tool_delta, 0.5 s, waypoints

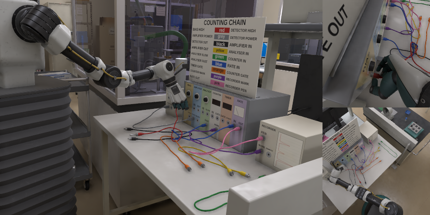R 128 372 1356, 28 80 54, 38 42 -82, 12, tips 17 28 106, 18 66 108, 6 44 74, -10 40 66, -21 40 59. Base. Camera 1266, 1 27 96, 100 -3 0

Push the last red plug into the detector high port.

R492501476500500500501t500499500i500501500m500500500r500500499l500500500 B500500500
